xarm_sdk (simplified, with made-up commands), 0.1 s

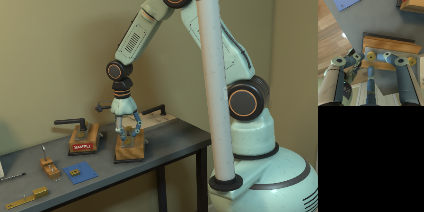R 402 144 103, 0 0 -100, 42 -91 0, 36, tips 0 -26 147, 22 13 146, -22 13 146. Base. Camera -555 888 654, 68 -65 -35, -71 -70 -6
arm.set_servo_cartesian([402.2, 143.6, 103.1, -179.7, 0.1, 25.0])
arm.set_gripper_position(214)
arm.move_thumb(0.0, -26.3, 146.6)
arm.move_index(22.3, 12.5, 146.4)
arm.move_middle(-22.3, 13.0, 146.4)
base.move(0.0, 0.0, 0.0)

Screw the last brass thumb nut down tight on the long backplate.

arm.set_servo_cartesian([402.1, 143.6, 91.1, -179.7, 0.1, 24.8])
arm.set_gripper_position(99)
arm.move_thumb(0.0, -15.3, 142.6)
arm.move_index(9.3, 5.5, 140.4)
arm.move_middle(-9.3, 5.0, 140.4)
base.move(-0.2, 0.1, 0.0)
